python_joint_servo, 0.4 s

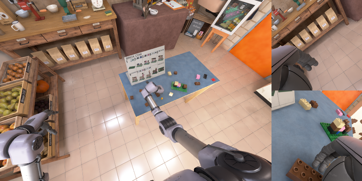R joints 22 1 57 -37 -81 94, 522 -385 22, 0 0 -100, 3 -100 0, 42, tips 15 18 124, 23 75 125, 5 75 125, -11 40 65, -27 38 59. L joints 11 36 130 32 -97 22, 471 365 307, 0 0 -100, -100 0 0, 96, tips 15 12 123, 26 -105 124, 5 -106 125, -16 -106 122, -40 -102 103. Torso joints 528. Base. Head -23 62. Camera 219 -25 842, 43 -18 -88, -39 -92 0
right.servo_j([0.392, 0.015, 1.001, -0.642, -1.408, 1.649])
right.gripper.move(0.042)
right.move_thumb(0.015, 0.018, 0.124)
right.move_index(0.023, 0.075, 0.125)
right.move_middle(0.005, 0.075, 0.125)
right.move_ring(-0.011, 0.040, 0.065)
right.move_little(-0.027, 0.038, 0.059)
left.servo_j([0.186, 0.620, 2.267, 0.552, -1.698, 0.385])
left.gripper.move(0.096)
left.move_thumb(0.015, 0.012, 0.123)
left.move_index(0.026, -0.105, 0.124)
left.move_middle(0.005, -0.106, 0.125)
left.move_ring(-0.016, -0.106, 0.122)
left.move_little(-0.040, -0.102, 0.103)
torso.move(0.528)
base.move(0.000, 0.000, 0.000)
head.move(-0.399, 1.083)

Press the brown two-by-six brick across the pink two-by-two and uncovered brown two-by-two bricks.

right.servo_j([0.393, 0.015, 0.984, -0.644, -1.394, 1.660])
right.move_index(0.023, 0.076, 0.125)
right.move_middle(0.005, 0.076, 0.125)
right.move_ring(-0.012, 0.040, 0.066)
right.move_little(-0.027, 0.038, 0.060)
head.move(-0.397, 1.083)
